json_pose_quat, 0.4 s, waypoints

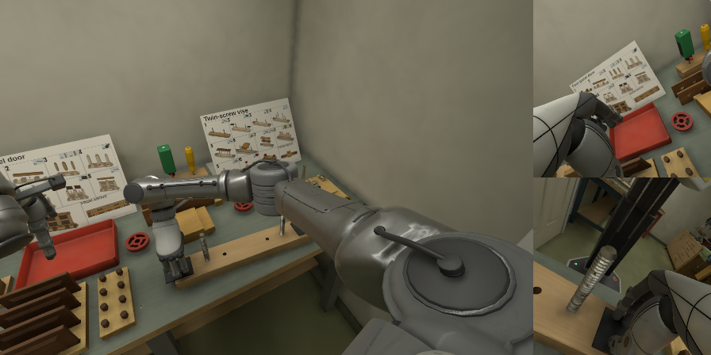R 611 -133 861, 0 0 -100, -93 37 0, 21, tips 15 32 134, 26 69 136, 6 69 136, -11 44 71. L 670 73 1105, 0 0 -100, -100 0 0, 104, tips 9 10 133, 25 -112 135, 7 -113 135, -11 -113 131. Base. Head -39 38. Camera 124 -54 1521, 61 -49 -62, -63 -78 0
{"right": {"position": [0.611, -0.133, 0.861], "rotation": [0.001, -0.560, 0.828, -0.001], "gripper": 0.021, "thumb": [0.015, 0.032, 0.134], "index": [0.026, 0.069, 0.136], "middle": [0.006, 0.069, 0.136], "ring": [-0.011, 0.044, 0.071]}, "left": {"position": [0.670, 0.073, 1.105], "rotation": [0.000, 0.707, -0.707, -0.001], "gripper": 0.104, "thumb": [0.009, 0.010, 0.133], "index": [0.025, -0.112, 0.135], "middle": [0.007, -0.113, 0.135], "ring": [-0.011, -0.113, 0.131]}, "base": [0.000, 0.000, 0.000], "head": [-0.677, 0.667]}

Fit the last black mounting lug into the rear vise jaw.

{"right": {"position": [0.613, -0.136, 0.859], "rotation": [0.000, -0.560, 0.828, 0.001], "gripper": 0.024, "thumb": [0.016, 0.030, 0.135], "index": [0.025, 0.068, 0.135], "middle": [0.006, 0.069, 0.135]}, "head": [-0.676, 0.667]}
